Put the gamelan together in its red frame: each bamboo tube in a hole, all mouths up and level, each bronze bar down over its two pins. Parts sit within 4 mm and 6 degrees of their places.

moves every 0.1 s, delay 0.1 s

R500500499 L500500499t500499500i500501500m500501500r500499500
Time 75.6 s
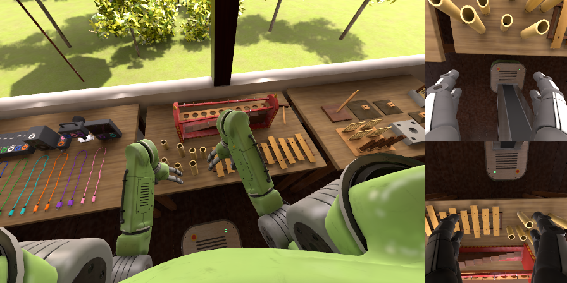C557 R517653320500600500401500484126t518426647i518574647m482574647r482426647e547617254 L449669305500600500599500516126t518574647i518426647m482426647r482574647e450623230 E490557

Rt500506500i500494500m500494500r500506500 L498497508500495500500t500494500i500506500m500506500r500494500
Rt500512500i500489500m500489500r500511500 L494492521500488500500t500488500i500512500m500512500r500488500
Rt500511500i500489500m500489500r500511500 L485487531500480500500t500489500i500511500m500511500r500489500
Rt500509499i500490499m500490499r500510499 L474484537500475500500t500491500i500511500m500511500r500489500
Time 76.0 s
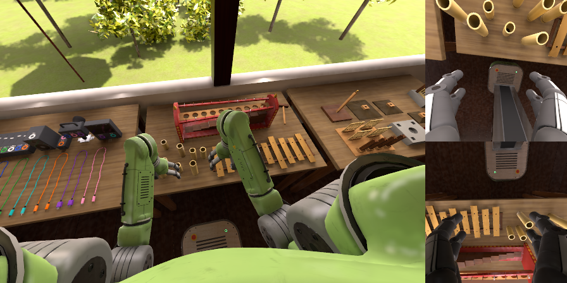C557 R517653320500600500401500484110t518437647i518563647m482563647r482437647e547617254 L445666313500600500594500533109t518563647i518437647m482437647r482563647e450622239 E490557

Rt500506500i500489500m500489500r500511500 L463483536501473500500t500494500i500511500m500511500r500489500
Rt500505500i500489500m500489500r500511500 L455483529501473501500t500495500i500511500m500511500r500489500
R500499499t500505500i500488500m500488500r500512500 L450484519500475501500t500495500i500511500m500511500r500489500
Rt500507500i500490500m500490500r500510500 L447484510501476500500t500493500i500511500m500511500r500489500
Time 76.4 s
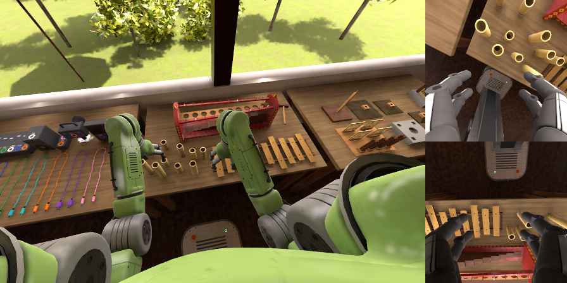C558 R517653320500600500401500484089t518445647i518550647m482550647r482450647e547617253 L427659326501600499574500567089t518555647i518450647m482450647r482550647e445618255 E490557

Rt500508500i500496500m500496500r500504500 L445485502501478501500t500492500i500510500m500510500r500490500
Rt500508500i500497500m500497500r500503500 L445487496500479501500t500491500i500504500m500504500r500496500
Rt500498500i500497500m500497500r500503500 L446487491500480501500t500491500i500503500m500503500r500497500
Rt500504500i500486499m500486499r500514499 L447488486500482501500t500502500i500503500m500503500r500497500
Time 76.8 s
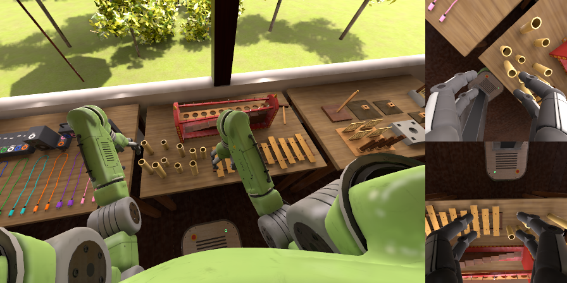C557 R518653320500600500401500484075t518452647i518544647m482544647r482456647e547617254 L403653326501600500548500588070t518544647i518458647m482458647r482542647e437614261 E490557

Rt500501500i500499500m500499500r500501500 L448489480500483501500t500496499i500514498m500514498r500486498
Rt500505500 L450489475500483501500t500498500i500501500m500501500r500499500
Rt500503500 L453489471500484501500t500496500i500497500m500497500r500503500
L455490467500484501500t500498500
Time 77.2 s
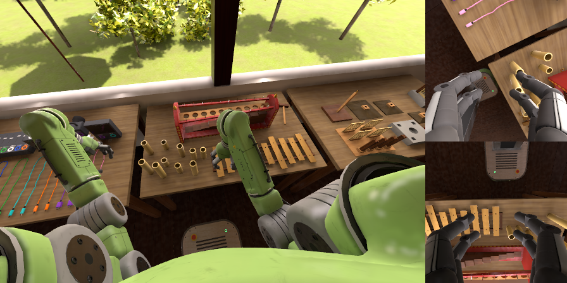C557 R518653320500600500401500484070t518456647i518542647m482542647r482458647e547617254 L381649316501600500524500597063t518542647i518463647m482463647r482537647e428610261 E490557

R497500506500496500500 L458490463500485501500
R491502518500491500500 L460490460500485501500
R484501529500486500500 L464491459500486501500
R480498536501481500500 L466491457499486501500
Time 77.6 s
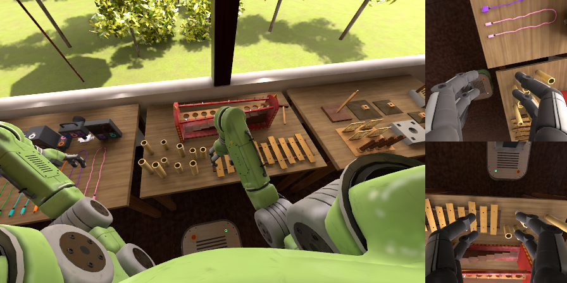C557 R514654327500600499404500472070t518457647i518543647m482543647r482457647e543617262 L363645300501600501502499600064t518540647i518461646m482461646r482539646e421608257 E490557

R478496538501476500500 L469491454499486501500
R477494538501471501500 L473492450500487500500
R479494532501469501500 L477491449500488500500
R482495524501469501500 L480491448499488501500
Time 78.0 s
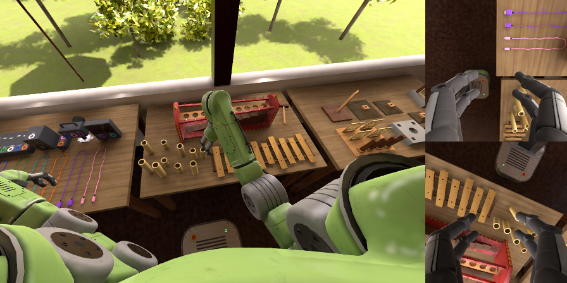C558 R504652343500600499423500436070t518457647i518543647m482543647r482457647e536612277 L350642279501600501482499598064t518540647i518461646m482461646r482540646e417604250 E490557

R487496515501468501500 L486492455499489501500
R491497508501468501500 L491493466499492500500
R495497503501477500500 L496496479499496500500
R498499500501490500500
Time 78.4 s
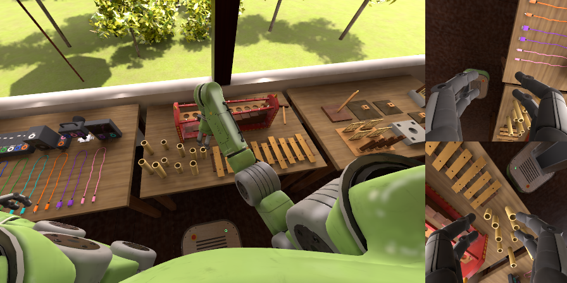C557 R499651348500600499456500410070t518457647i518543647m482543647r482457647e533609282 L344639265500600500470500595064t518540647i518461646m482461646r482540646e415602246 E490557

L501499498
hold
hold
hold
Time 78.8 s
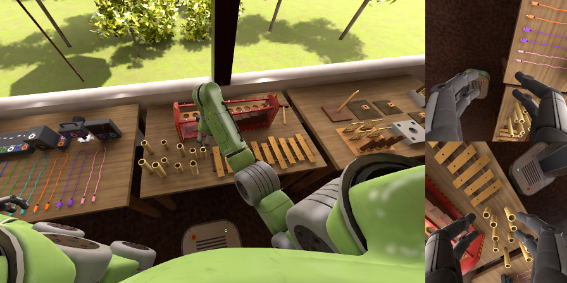C557 R499651348500600500458500409070t518457647i518543647m482543647r482457647e533609282 L344639264500600500470500595064t518540647i518461646m482461646r482540646e414602245 E490557

R502498499
R502498498 L502499499
R502499498 L503498499
hold
hold
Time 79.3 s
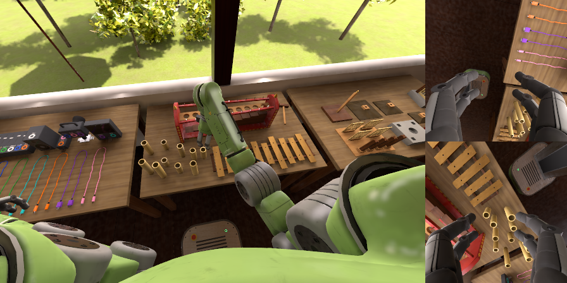C557 R499650348500600500458500409070t518457647i518543647m482543647r482457647e533609281 L345639264500600500470500595064t518540647i518461646m482461646r482540646e415602245 E490557

L501500499
B501501501
B507504508
B518511521
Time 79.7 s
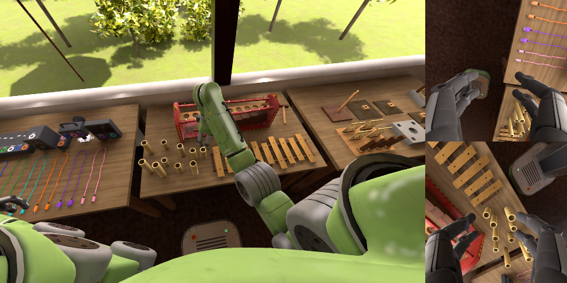C557 R499650348500600500458500409070t518457647i518543647m482543647r482457647e532609283 L344639264500600500470500595064t518540647i518461646m482461646r482540646e414602246 E490557

B530518535
L496502504500499500500 B539524546
B544528552
B547531555
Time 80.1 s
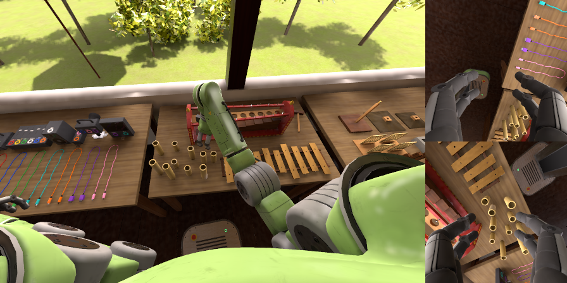C557 R498650349500600500458500409070t518457647i518543647m482543647r482457647e528609286 L344638265499600500469499595064t518540647i518461646m482461646r482540646e411603247 E490557

B545530554
B540526549
B533521540
B523514527
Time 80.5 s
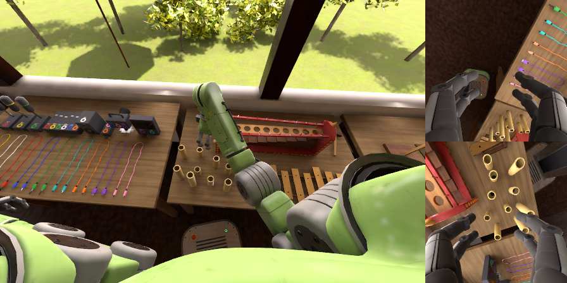C558 R500651347501600500458500409070t518457647i518543647m482543647r482457647e533609281 L345640263500600500469500595064t518540647i518461646m482461646r482540646e415602243 E490557

B511507513
hold
hold
hold
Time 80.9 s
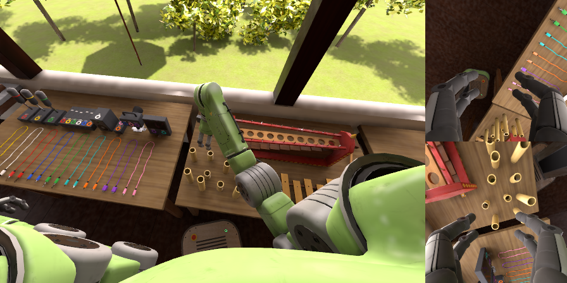C558 R500650347500600500458500409070t518457647i518543647m482543647r482457647e534609280 L345639263500600500469500595064t518540647i518461646m482461646r482540646e417602244 E490557

hold
hold
hold
hold
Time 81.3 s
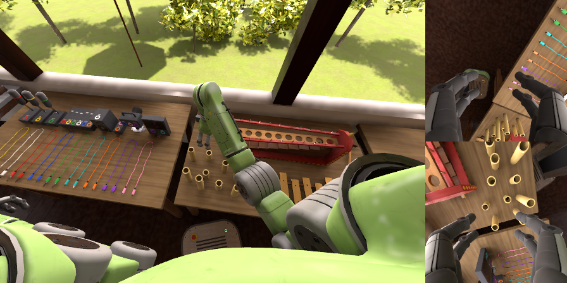C557 R499651348500600500458500409070t518457647i518543647m482543647r482457647e533609282 L344639264500600500469500595064t518540647i518461646m482461646r482540646e414602246 E490557

hold
hold
E503502
E518510
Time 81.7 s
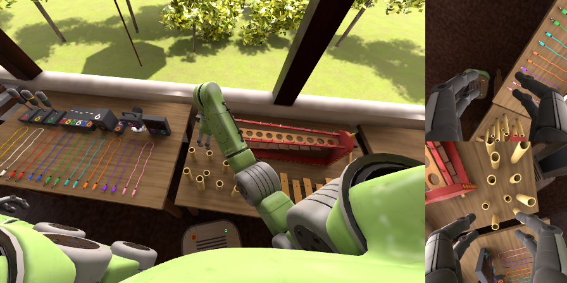C557 R499650348500600500458500409070t518457647i518543647m482543647r482457647e533609281 L345639264500600500469500595064t518540647i518461646m482461646r482540646e415602245 E490557

E535521
E543525
E533519
hold
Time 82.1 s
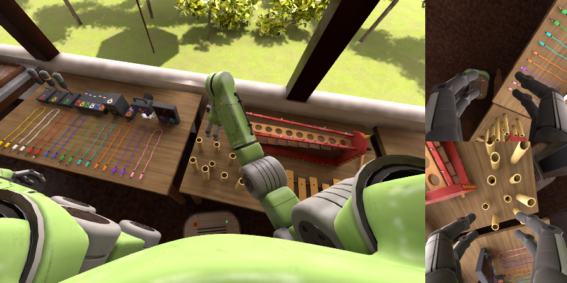C562 R515649348500600500446500416070t518457647i518543647m482543647r482457647e539607278 L350638285500600500482500598064t518540647i518461646m482461646r482540646e418601257 E498562

hold
hold
L501499499
hold
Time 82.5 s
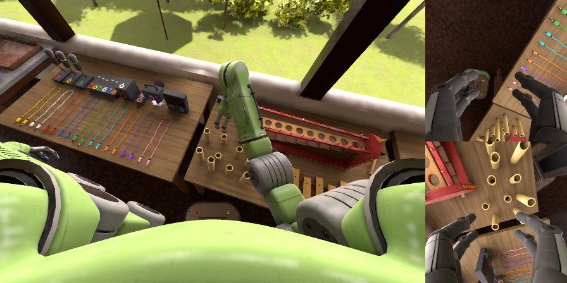C563 R519649348500600500443500418070t518457647i518543647m482543647r482457647e541607277 L352637292500600500486500599064t518540647i518461646m482461646r482540646e418601261 E500563

hold
R496507491500498500500t500503500i500497500m500497500r500503500
R491515482500496500500t500508500i500492500m500492500r500508500
R487522474500494500500t500512500i500488500m500488500r500512500
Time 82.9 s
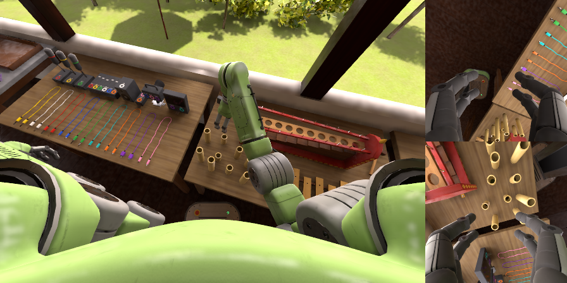C563 R518651345500600500445500417066t518459647i518541647m482541647r482459647e541609273 L352637292500600500486500599064t518540647i518461646m482461646r482540646e419601261 E500563

R484526469500492500500t500503499i500495499m500495499r500505499
R483528467500492500500t500512498i500483497m500483497r500517497
R482529466500492501500t500504500i500497500m500497500r500503500
R482530467500492501500t500508499i500489498m500489498r500511498
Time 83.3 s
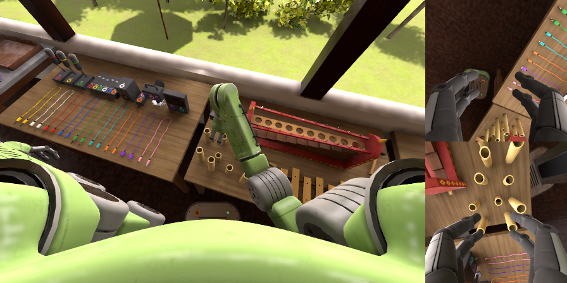C563 R510662333501600500454501411040t518471646i518527645m482527645r482473645e542618263 L352637292500600500486500599064t518540647i518461646m482461646r482540646e418601262 E500563

R483532468500492500500t500498501i500504501m500504501r500496501
R485533472500493500500
R488533477499494501500
R493528485499496501500
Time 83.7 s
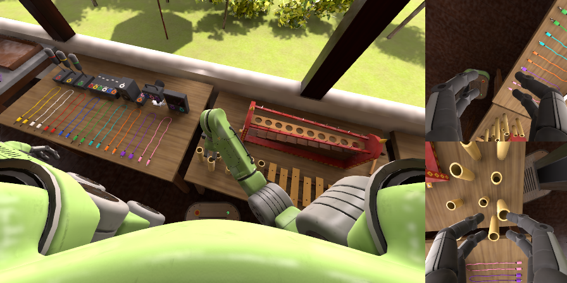C563 R503677320501600500465501406042t518471647i518528646m482528646r482472646e544625255 L352637292500600500486500599064t518540647i518461646m482461646r482540646e419601262 E500563

R498521493
R500511498
R501503499
hold
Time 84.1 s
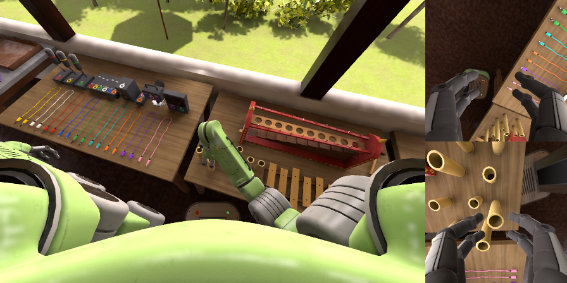C563 R501684318500600500467500406043t518470647i518530646m482530646r482470646e544628254 L352637292500600500486500599064t518540647i518461646m482461646r482540646e419601261 E500563

hold
R501508500t500505500i500496500m500496500r500504500
R500516500
R500517500t500505500i500496500m500496500r500504500
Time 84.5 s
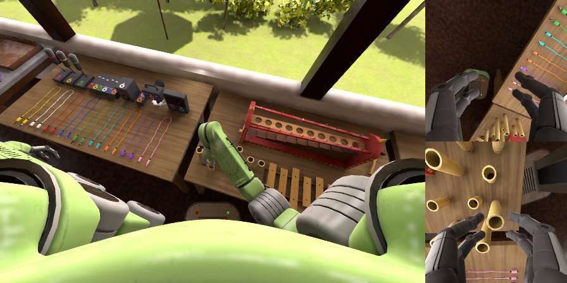C563 R501688318500600499467500406037t518474647i518527646m482527646r482473646e544629254 L352637292500600500486500599064t518540647i518461646m482461646r482540646e419601262 E500563

R501514500t500505500i500496500m500496500r500504500
R501508500t500505500i500496500m500496500r500504500
Rt500505500i500496500m500496500r500504500
Rt500505500i500496500m500496500r500504500
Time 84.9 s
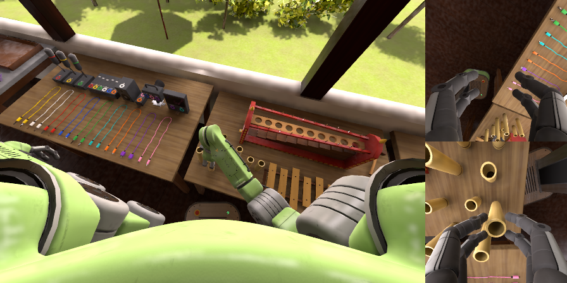C563 R501692318500600500467500406026t518480647i518522646m482522646r482477646e544630254 L353637292500600500486500599064t518540647i518461646m482461646r482540646e419601261 E500563

Rt500505500i500496500m500496500r500504500
Rt500505500i500496500m500496500r500504500
Rt500505500i500496500m500496500r500504500
Rt500500499i500496500m500501500r500504500
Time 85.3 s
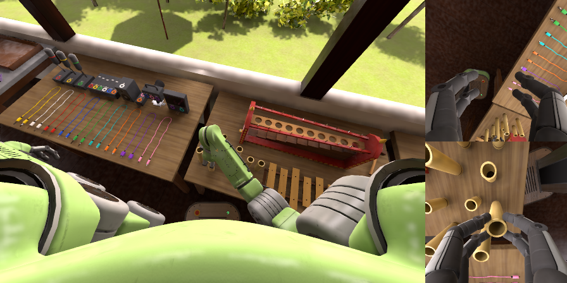C563 R501692318500600500467500406017t519485647i518518646m482519647r482482646e544630254 L352637292500600500486500599064t518540647i518461646m482461646r482540646e419601262 E500563

Rt500499499i500501500r500504500
Rt500506498i500495498m500494498r500504498
R501498499t500515495i500482493m500480493r500516493
R502487499t500522490i500471486m500470486r500527486
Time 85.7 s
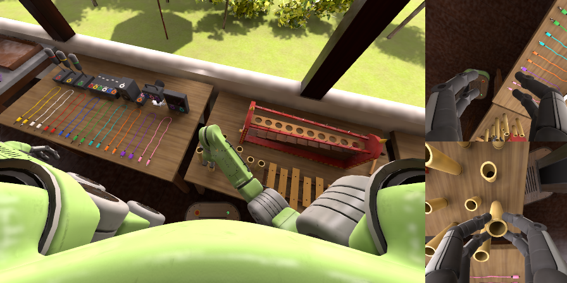C563 R501692318500600500467500406013t519487646i518517646m482518646r482485645e544630254 L352637292500600500486500599064t518540647i518461646m482461646r482540646e419601261 E500563

R503473501i500472486m500471486r500526487
R507460504t499520490r500526487
R512453507t498518490i500472485m500471485r500528485
R519454513t498519490i500471484m500469484r500530484
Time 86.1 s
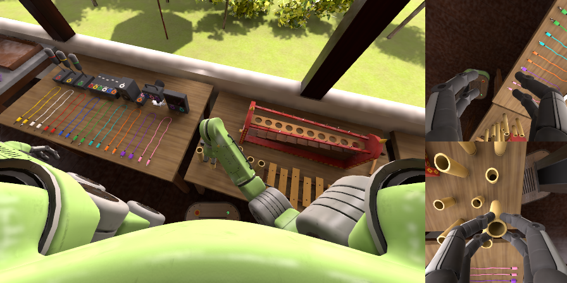C563 R504676320500600500467500406006t520492645i518514645m482516645r482486645e544625255 L353637292500600500486500599064t518540647i518461646m482461646r482540646e419601261 E500563

R526459518
R533466523
R537471526
R538472527e502486517
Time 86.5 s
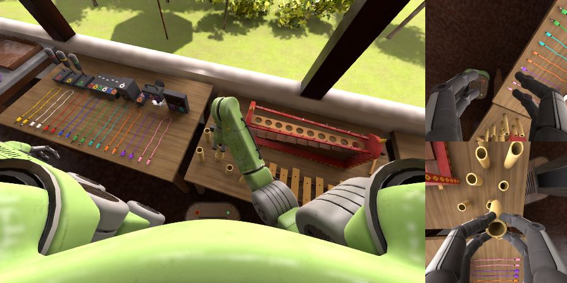C563 R517661330500600500467500406004t521494644i518514645m482516645r482486645e545617260 L352637292500600500486500599064t518540647i518461646m482461646r482540646e419601262 E500563

R538472526e502488521
R537472526
R537472527
R537472526e506484525
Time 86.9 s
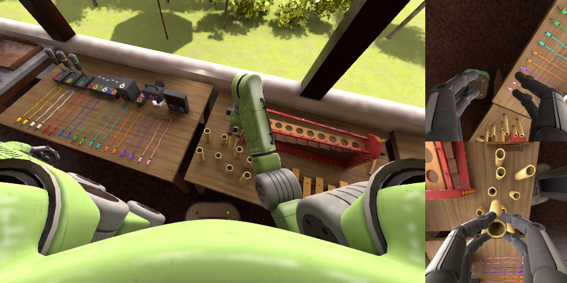C563 R533649341500600499467499406004t521494644i518514645m482516645r482486645e547610269 L352638292500600500486500599064t518540647i518461646m482461646r482540646e418601261 E500563

R538471526
R537472526
R538472526
R538474526
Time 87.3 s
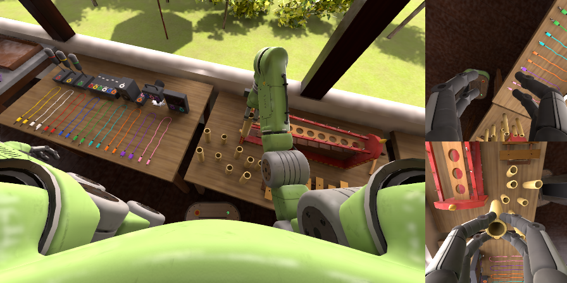C563 R549637353500600499467499406004t521494644i518514645m482516645r482486645e551600280 L352637292500600500486500599064t518540647i518461646m482461646r482540646e418601261 E500563

R538477527
R537484526
R532494522
R522506514e508500513
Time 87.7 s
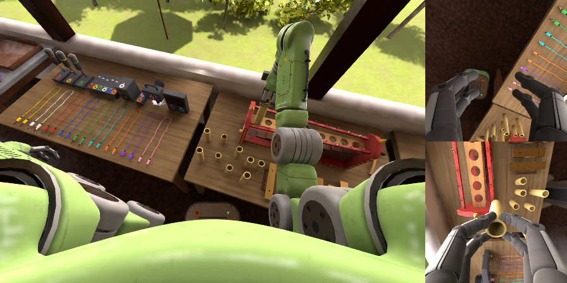C563 R565630364500600499467499406004t521494644i518514645m482516645r482486645e557593292 L352637292500600500486500599064t518540647i518461646m482461646r482540646e418601261 E500563

R512513507e504505504
R504510501e501505500
hold
hold
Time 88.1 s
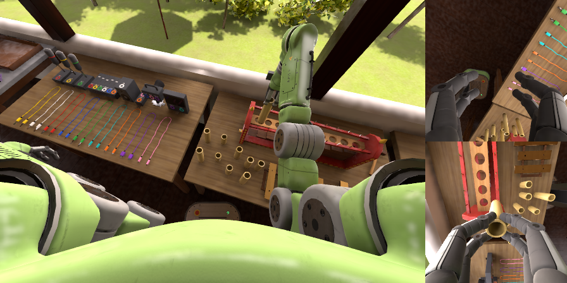C563 R568634366500600499467500406004t521494644i518514645m482516645r482486645e558594293 L352637292500600500486500599064t518540647i518461646m482461646r482540646e418601261 E500563

R500500499501500500500
hold
hold
R505502510
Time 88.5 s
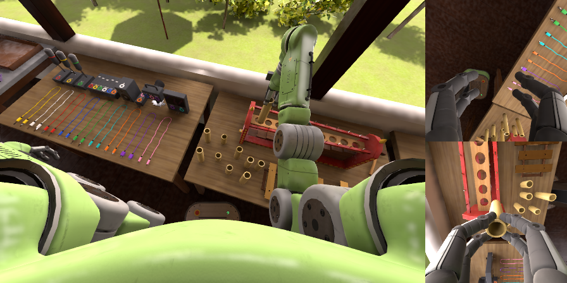C563 R567634366500600500467500406004t521494644i518514645m482516645r482486645e558594292 L352637292500600500486500599064t518540647i518461646m482461646r482540646e418601261 E500563

R509506521500500501500
R511516528
R511526529501500501500
R509529520501500501500
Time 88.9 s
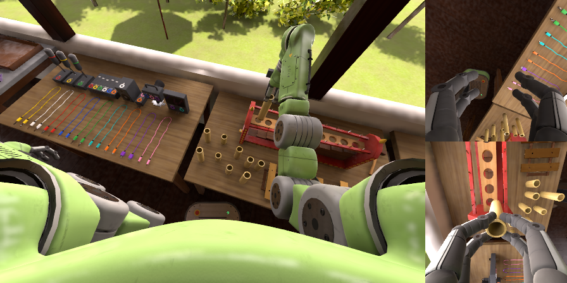C563 R571641377499600499467499406004t521494644i518514645m482516645r482486645e560596303 L352637292500600500486500599064t518540647i518461646m482461646r482540646e418601261 E500563

R505527508
R502522501
R501518498
R501520498
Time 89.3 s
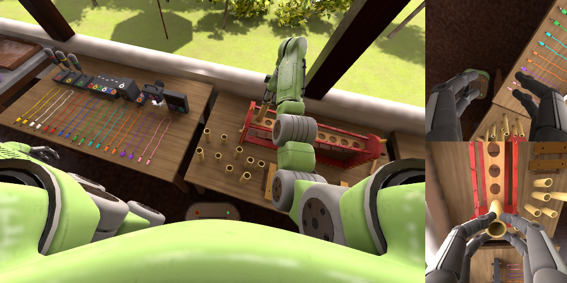C563 R572651379498600500467499406004t521494644i518514645m482516645r482486645e561601304 L352637291500600500486500599064t518540647i518461646m482461646r482540646e418601261 E500563

R501526499
R501532499
R501535499
R501535499
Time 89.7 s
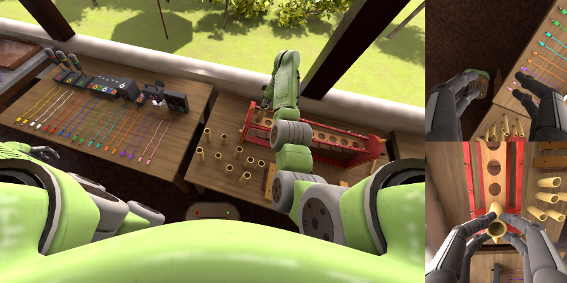C563 R572665379498600500467499406004t521494644i518514645m482516645r482486645e561608303 L352637292500600500486500599064t518540647i518461646m482461646r482540646e418601261 E500563

R501535499
R501535498
R501534498
R501530498
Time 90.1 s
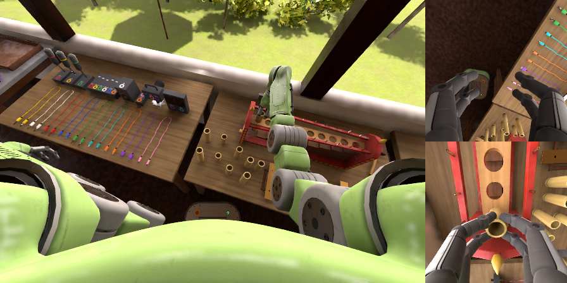C563 R572681379498600500467499406004t521494644i518514645m482516645r482485645e561613303 L352637292500600500486500599064t518540647i518461646m482461646r482540646e418601261 E500563

R501524499
R501514499
hold
hold
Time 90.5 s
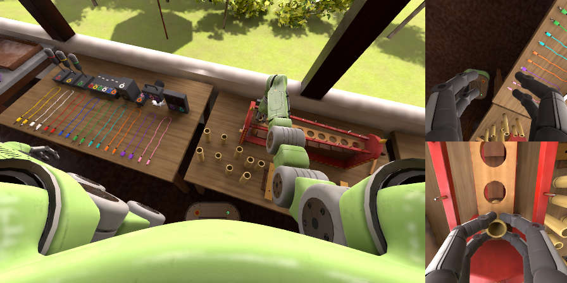C563 R573687380498600500467500406003t521494644i518514645m482516645r482485645e561615304 L352637292500600500486500599064t518540647i518461646m482461646r482540646e418601261 E500563

Rt497515491i500472485m500470484r500529484
Rt498507495i500481491m500480490r500520490
Rt498490501i500500499m500499498r500501498
Rt498479503i500515502m500513501r500487501
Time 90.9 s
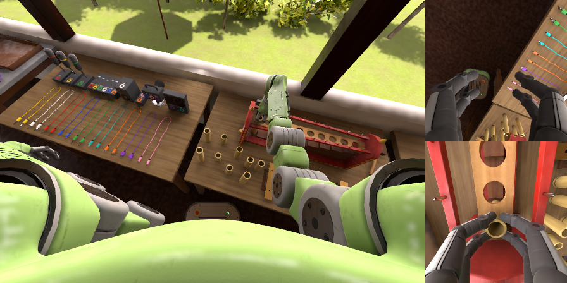C563 R573687380498600500467500406006t521491644i518513644m482516645r482484645e561615304 L352637292500600500486500599064t518540647i518461646m482461646r482540646e418601261 E500563

Rt498478502i500518502m500516501r500485501
Rt498480502i500517502m500516502r500485502
Rt499493501i500507501m500506501r500494501
Rt499500500i500501500r500499500
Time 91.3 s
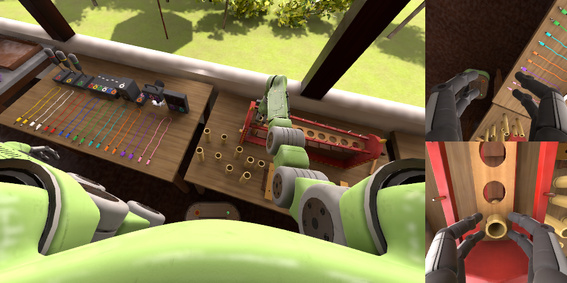C563 R573688379498600500467500406048t519467647i518531647m482532647r482469647e561615303 L352637292500600500486500599064t518540647i518461646m482461646r482540646e418601261 E500563

Rm500498500
Rr500501500
hold
R500497499
R500493499
